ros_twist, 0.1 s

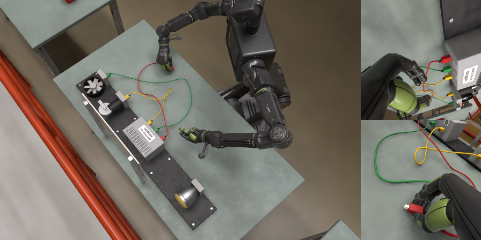R 416 -140 18, -24 22 -95, 48 87 8, 8, tips 15 32 124, 25 54 125, 5 57 124, -9 40 59, -21 39 54. L 418 334 155, 76 -65 -6, 9 1 100, 25, tips 15 -27 125, 24 -67 125, 6 -67 125, -10 -40 66, -22 -39 59. Base. Camera 478 998 1787, -3 -41 -91, -99 16 -3

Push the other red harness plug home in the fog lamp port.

right_twist: {linear: {x: 0.000, y: 0.000, z: 0.000}, angular: {x: 0.00, y: 0.00, z: 0.00}}
right_gripper: {position: 0.000}
right_thumb: {thumb_x: -0.010, thumb_y: -0.091, thumb_z: 0.020}
right_index: {index_x: 0.018, index_y: 0.041, index_z: 0.010}
right_middle: {middle_x: 0.001, middle_y: 0.041, middle_z: 0.010}
right_ring: {ring_x: 0.000, ring_y: 0.000, ring_z: 0.000}
right_little: {little_x: 0.005, little_y: 0.003, little_z: 0.013}
left_twist: {linear: {x: 0.000, y: 0.000, z: 0.000}, angular: {x: 0.00, y: 0.00, z: 0.00}}
left_gripper: {position: 0.025}
left_thumb: {thumb_x: 0.000, thumb_y: 0.000, thumb_z: 0.000}
left_index: {index_x: 0.000, index_y: 0.000, index_z: 0.000}
left_middle: {middle_x: 0.000, middle_y: 0.000, middle_z: 0.000}
left_ring: {ring_x: 0.000, ring_y: 0.000, ring_z: 0.000}
left_little: {little_x: 0.000, little_y: 0.000, little_z: 0.000}
cmd_vel: {linear: {x: 0.000, y: 0.000}, angular: {z: 0.00}}
